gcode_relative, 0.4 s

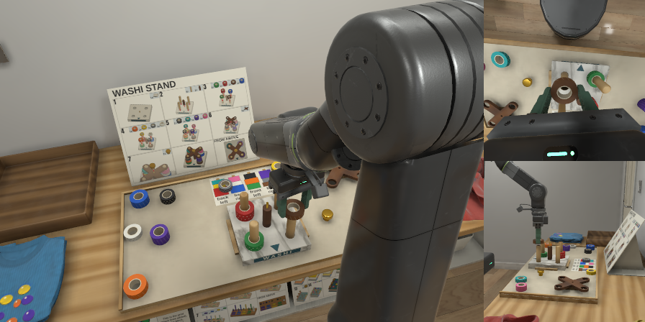R 457 -40 148, 0 0 -100, -17 99 0, 51. Base. Camera 19 176 741, 72 -16 -68, -25 -97 -3

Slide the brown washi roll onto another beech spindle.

G91 G1 X-0.6 Y1.0 Z-7.0 A0.0 B0.0 C0.0 S43.9
